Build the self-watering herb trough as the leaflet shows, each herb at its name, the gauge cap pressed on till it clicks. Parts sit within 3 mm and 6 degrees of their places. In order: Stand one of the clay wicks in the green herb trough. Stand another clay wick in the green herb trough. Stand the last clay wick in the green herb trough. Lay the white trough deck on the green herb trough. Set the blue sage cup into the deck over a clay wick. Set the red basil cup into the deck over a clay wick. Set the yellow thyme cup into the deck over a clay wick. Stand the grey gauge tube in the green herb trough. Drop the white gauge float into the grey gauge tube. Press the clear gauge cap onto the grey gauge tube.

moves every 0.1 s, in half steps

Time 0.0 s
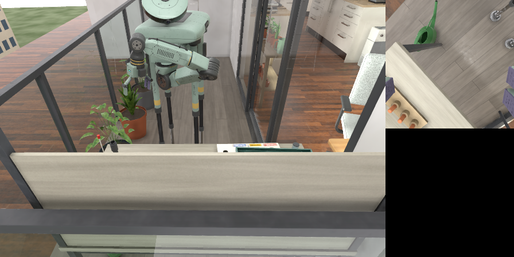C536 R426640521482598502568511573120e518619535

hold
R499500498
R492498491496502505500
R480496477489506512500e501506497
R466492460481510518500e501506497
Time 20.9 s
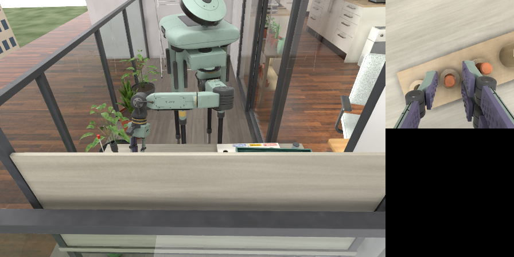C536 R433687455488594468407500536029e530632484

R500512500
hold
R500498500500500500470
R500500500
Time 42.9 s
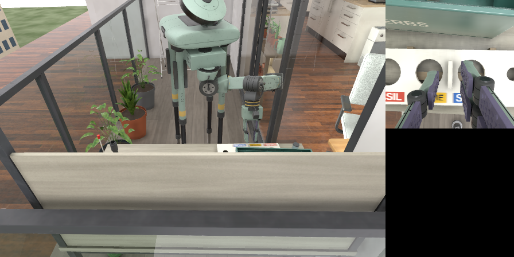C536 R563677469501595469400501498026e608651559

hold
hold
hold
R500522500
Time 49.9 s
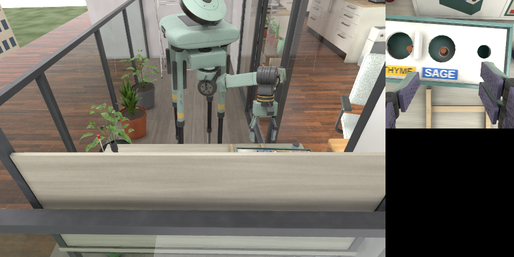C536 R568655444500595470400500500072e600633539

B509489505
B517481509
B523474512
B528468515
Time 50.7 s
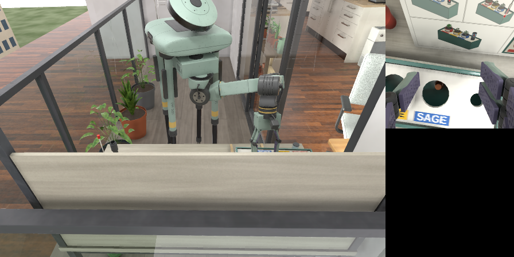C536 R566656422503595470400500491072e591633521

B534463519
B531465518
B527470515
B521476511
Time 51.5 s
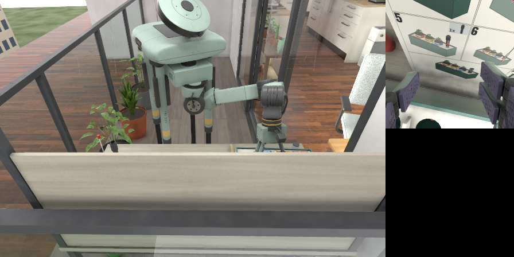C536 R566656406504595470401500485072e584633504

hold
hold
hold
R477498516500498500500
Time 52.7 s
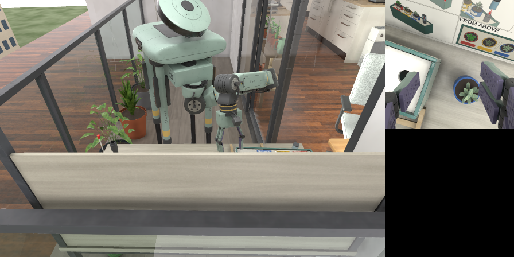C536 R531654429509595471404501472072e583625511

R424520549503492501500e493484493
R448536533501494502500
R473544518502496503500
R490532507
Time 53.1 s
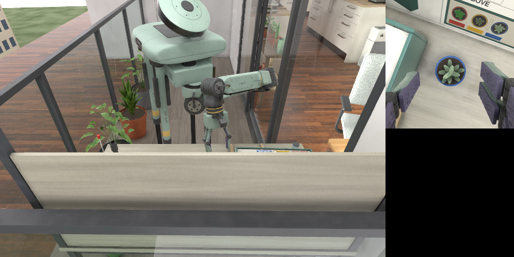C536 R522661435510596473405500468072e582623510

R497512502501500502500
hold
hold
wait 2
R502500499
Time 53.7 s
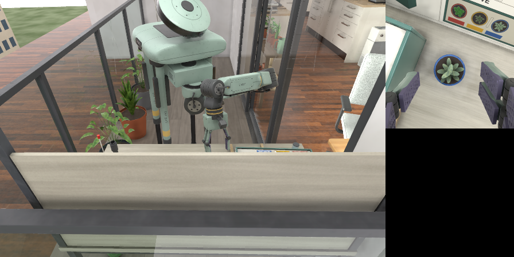C536 R522662435509596473405500468072e582624510

hold
hold
hold
R499524498
R499550498
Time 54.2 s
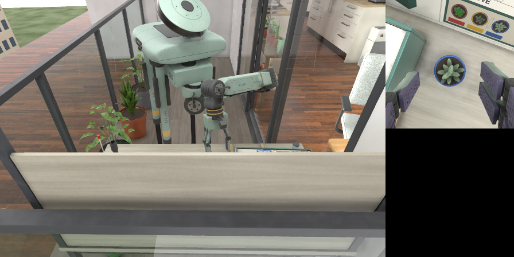C536 R522663435509596473405500468072e582624510

R501566497
R502568496
R502564496
R499550496
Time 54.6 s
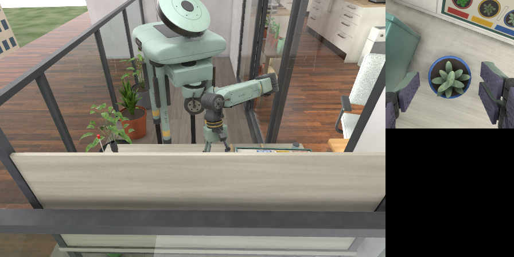C536 R522677434509596473405500468072e584629510

R499530498
hold
hold
R500500500500500500460
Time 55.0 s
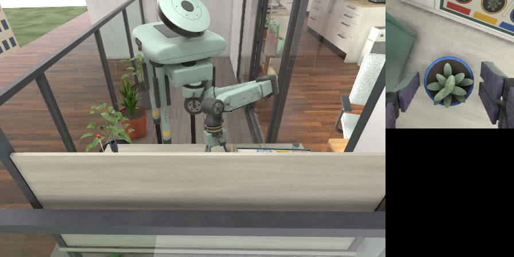C536 R522681434509596473405500468072e584631509

R500500500500500500460
R500500500500500500460
R500500500500500500460
R500500500500500500460
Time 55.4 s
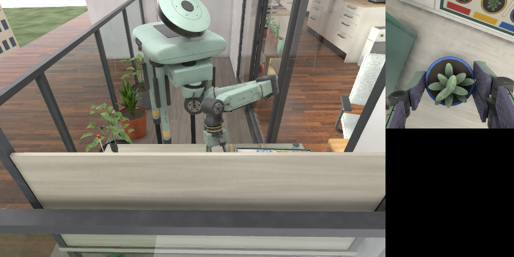C536 R522681434509596473405500468055e584631509

R500500500500500500490
R500500500500500500490
R500500500500500500490
hold
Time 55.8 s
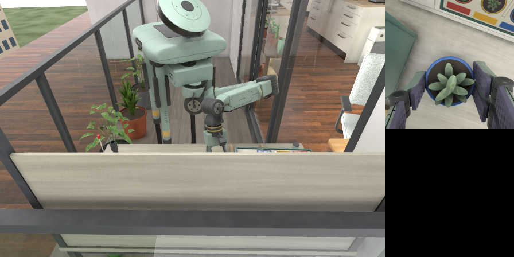C536 R522681434509596472405500468054e584631510

hold
R502468499500496500500
R503434501500492500500
R506406501500482500500e484454498
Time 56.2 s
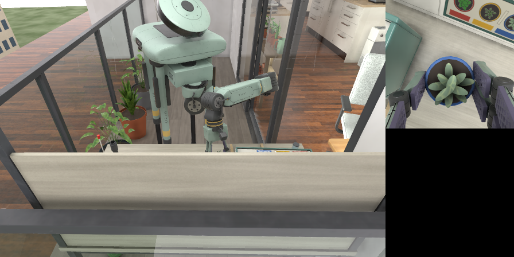C536 R523672434510596473407500465054e583628510

R510396500500476500500e479448497
R521390498500472500500
R532394498500472500500
R558414497500472500500
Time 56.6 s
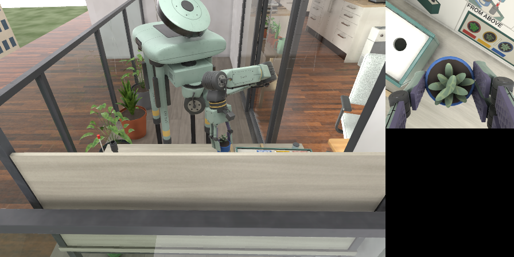C536 R528650434515596475415499447054e579617511

R583436497502470499500
R603464498501470497500
R611482497499472498500
R613490496499472498500
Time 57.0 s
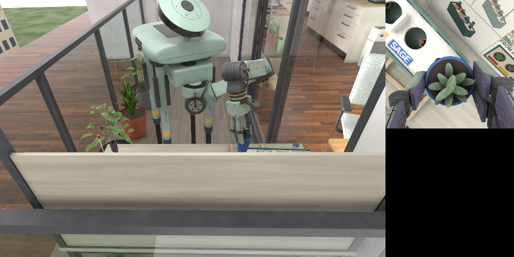C536 R549643433519596479428499431054e579615519

R616494496500472500500e507512524
R604506497501472497500e508514519
R590522497499476498500
R559540499499482498500
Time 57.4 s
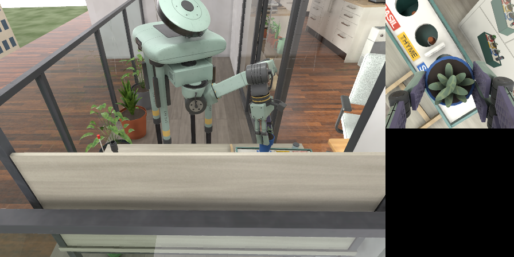C536 R569646433523596483442500418054e581618523

R526548499499490498500
R504534499
R500514500
hold
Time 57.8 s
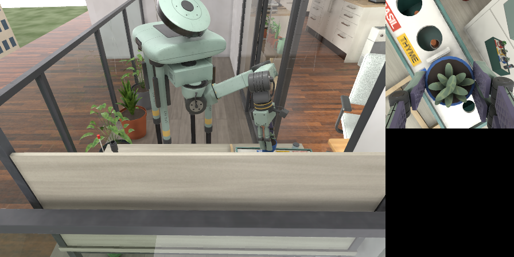C536 R571651433524596484444500417054e582620525

hold
R498510501
R498522501
R500536500
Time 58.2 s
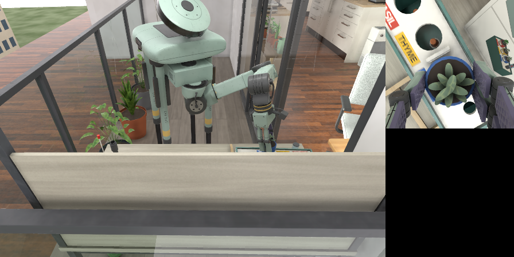C536 R571655433524596484444500417054e582621525

R500546500
R500554500
R500552500
R500542500
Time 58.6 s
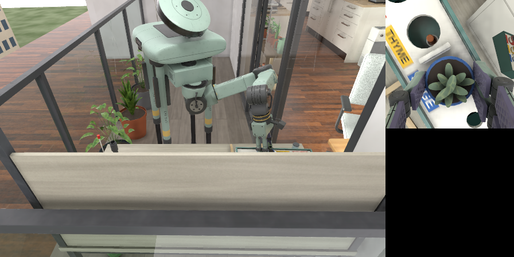C536 R571665432524596484444500417054e584626526

R500526500
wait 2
R500500500
hold
R500500500500500500512
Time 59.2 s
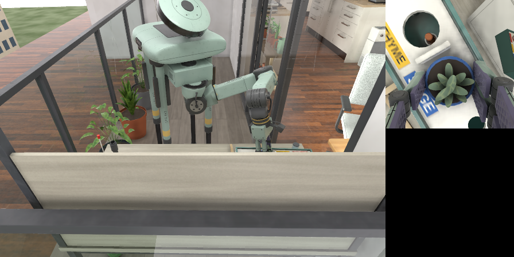C536 R571668433524596484444500417054e585628526

hold
hold
hold
hold
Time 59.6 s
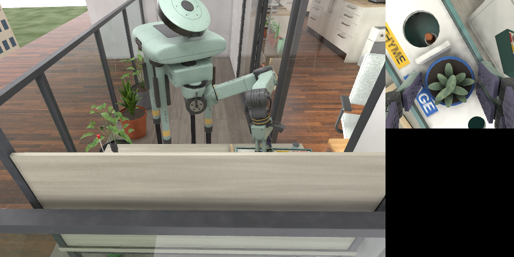C536 R571668433524596484444500417066e585628526

hold
R500470500500500500506
R503440498
R513424487499502498500
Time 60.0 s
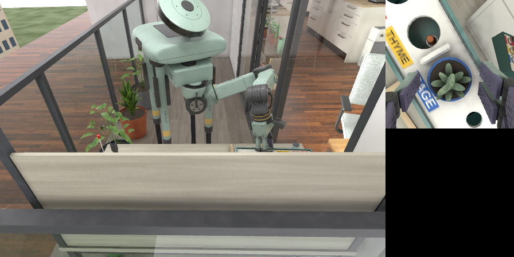C536 R571662432524596484444500417072e584625526

R528428469499506498500
R549450448498506497500
R565478432497506495500
R574498424497506495500
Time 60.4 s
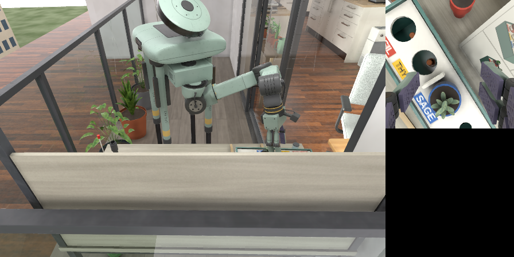C536 R580651423525595481441500419072e582621518

R575508422497508495500e501518441
R577510421497508495500
R577512421497506495500
R572520425496506493500
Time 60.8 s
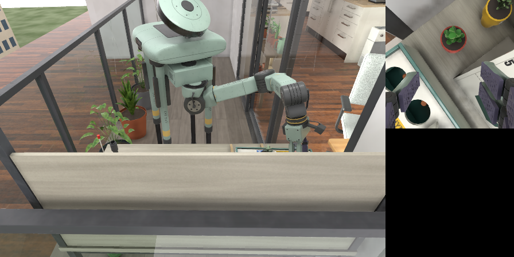C536 R596652407526594479437500422072e581624505

R563532433494506494500
R543546456495506496500
R523550477497504495500
R509534492
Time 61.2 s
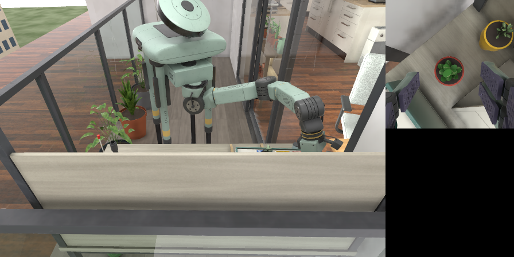C536 R606660397527593476434500425072e581629498

hold
hold
hold
R499524498
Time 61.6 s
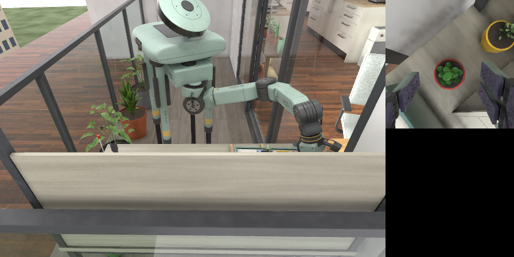C536 R606662397528593475434500425072e582630498

R499550498
R502566499
R505566497
R505562497
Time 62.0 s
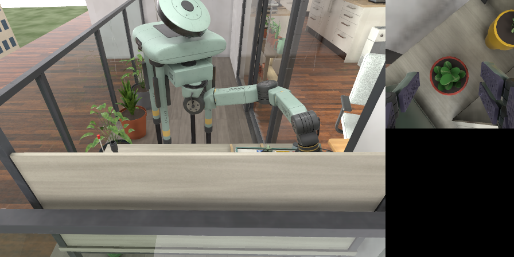C536 R606672396528593476434500425072e583635500

R505554497
R503532498
hold
R498500501
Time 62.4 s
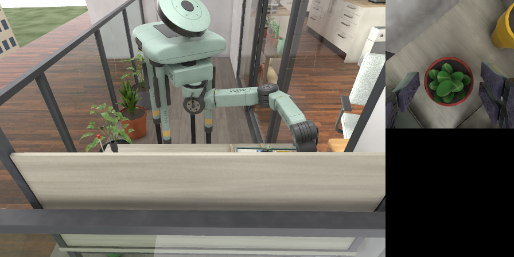C536 R607681396528593475434500425072e584638500

R500500500500500500460
R500500500500500500460
R500500500500500500460
R500500500500500500460
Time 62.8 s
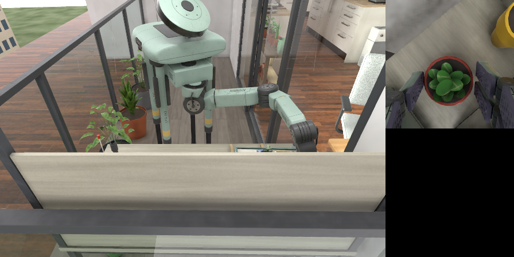C536 R607681396528593475434500425057e584639500

R500500500500500500460
R500500500500500500490
R500500500500500500490
R500500500500500500490
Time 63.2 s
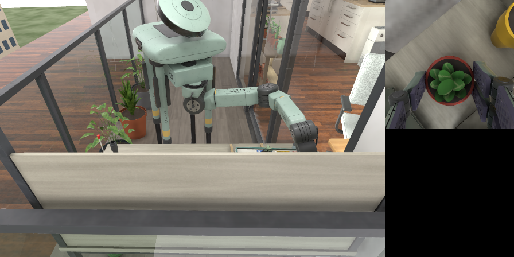C536 R607681396528593475434500425054e584639500

hold
hold
R499468503
R500434507
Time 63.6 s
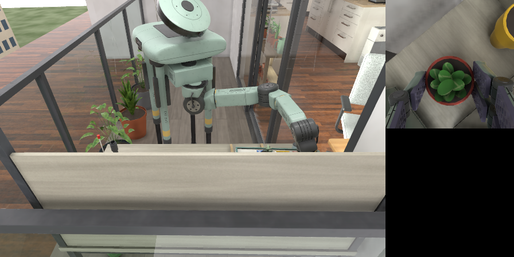C536 R607677396528593475434500425054e584638500

R500404522500502500500
R502396535
R504394545
R503392554
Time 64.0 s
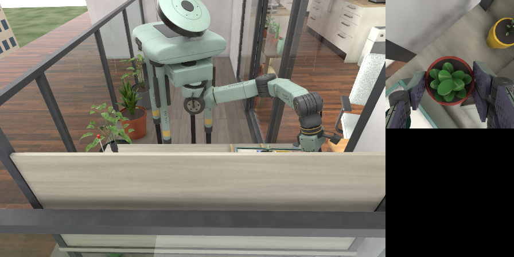C536 R607656404528593475433500426054e582628504

R502394557501502502500e491458530
R502394557
R504398555
R503398554
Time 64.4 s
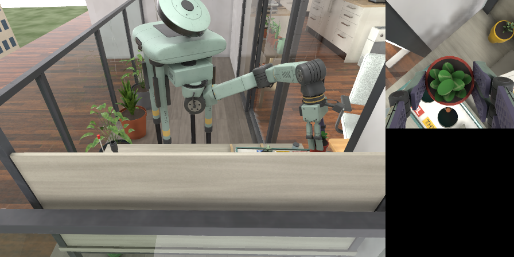C536 R608636414527593475432500426054e580618510

R503404554500502500500
R503414554
R504454548
R504498541
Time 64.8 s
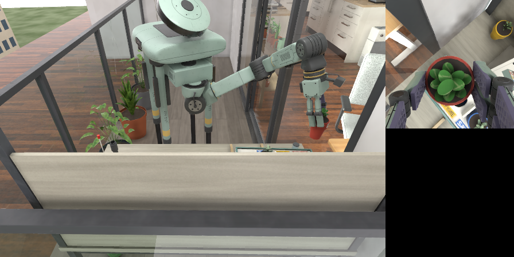C536 R608620426527593474432500427054e577611516

R501552531
R502588521500502500500
R502610513
R500612507
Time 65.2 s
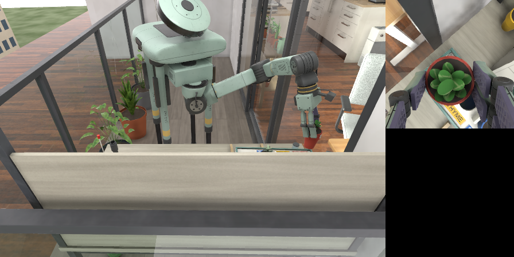C536 R608638430527593474431500427054e581619526

R499594503
R498572501e515542514
R498540501
R500514500500502500500
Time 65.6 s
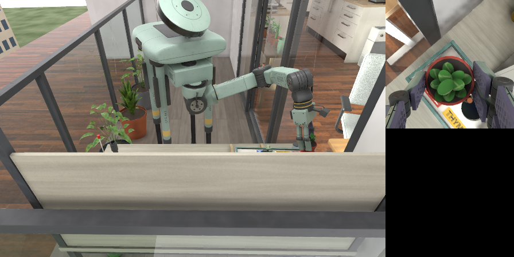C536 R608651430527593474431500427054e584628530

hold
hold
R498510501
R499522503
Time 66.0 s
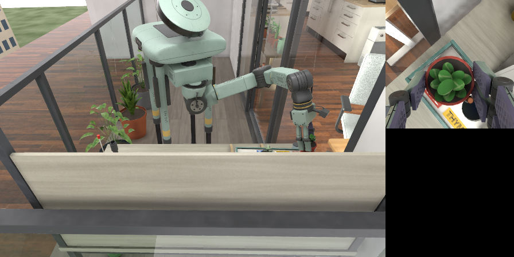C536 R608653430527593474431500428054e585628530

R499536503
R498544501
R500552500
R500552500
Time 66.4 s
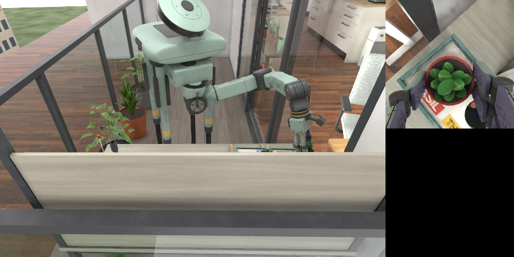C536 R608662430527593474431500428054e586633532

R500540500
R500526500
R500512500
hold
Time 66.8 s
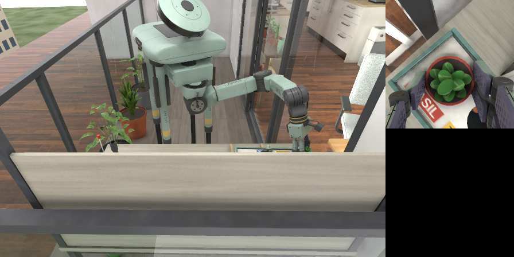C536 R608667430527593474431500428054e586636533

hold
hold
R500500500500500500512
hold
hold
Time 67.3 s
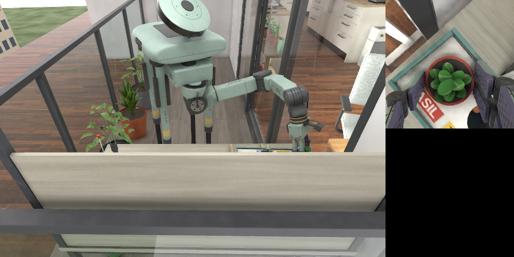C536 R608667430527593474431500428061e586636533

hold
hold
hold
R500468500500500500506
R500432500
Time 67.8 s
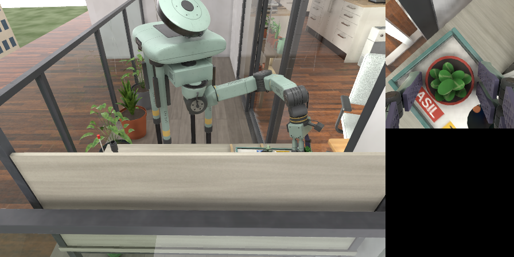C536 R608666430527593474431500428067e586635533

R502402496498504497500
R507396493497510495500
R516412484497522495500
R525434476496534498500
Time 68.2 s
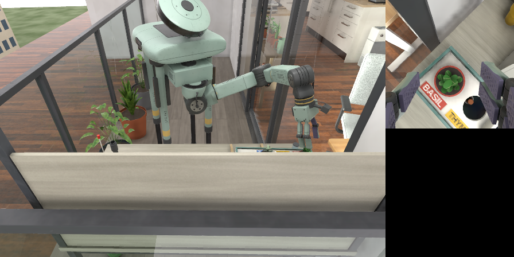C536 R609648429527592471427500432072e584626529

R531474464496538498500
R535508455496540498500
R531532450496540498500
R524540450496540498500
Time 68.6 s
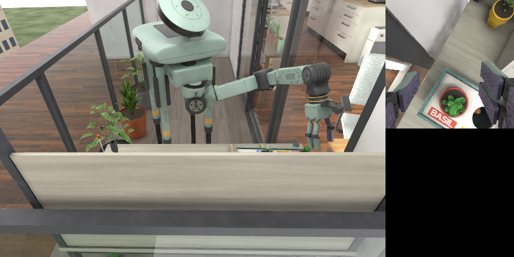C536 R616645420518591462410500457072e585630522

R514542449495540496500
R507540447495540496500
R502538443496540498500
R496536437497538499500
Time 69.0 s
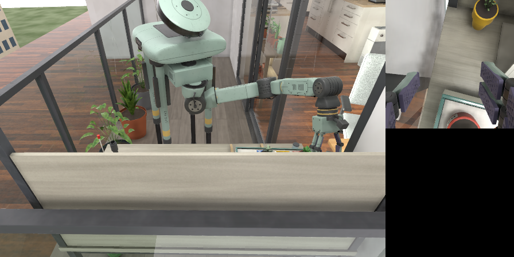C536 R618653409507589456401500485072e587637514

R487536424496530501500
R480534410496522501500
R471526399496512498500
R464514397496502498500
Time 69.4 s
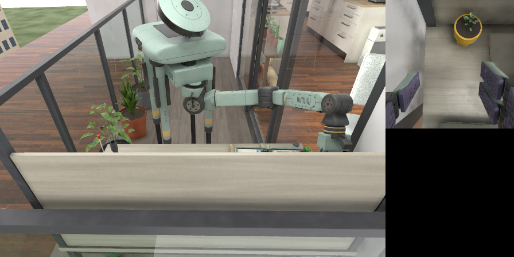C536 R615660391498588453400499503072e584640498

R459502397494498499500
R458498403
R466504429
R479512454497500499500
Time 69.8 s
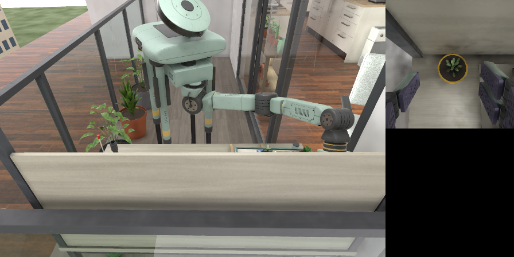C536 R606661372498588452400500503072e577639481

R492510481
R498504494
hold
hold
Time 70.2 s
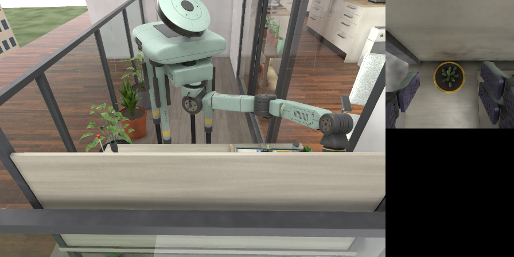C536 R605662370498587451400500503072e576639480

R499524498
R499548496
R500566493
R500566490
